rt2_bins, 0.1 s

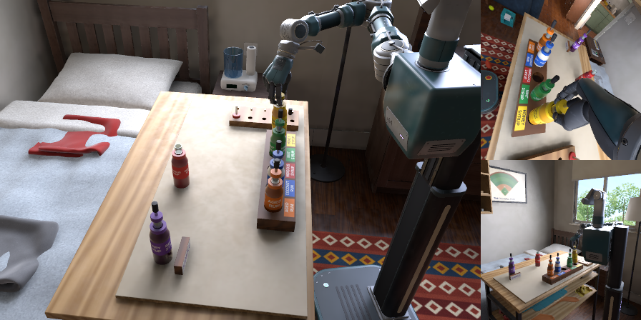R 340 -324 228, -5 -6 -100, 65 75 -8, 15, tips 15 31 124, 25 61 126, 6 61 126, -10 43 56, -22 42 51. Base. Camera 630 845 934, -11 -77 -63, -99 13 2

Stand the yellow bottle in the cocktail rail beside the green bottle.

0 128 128 126 128 128 128 254 128 127 128 128 128 128 128 128 128 128 128 128 128 128 128 128 128 128
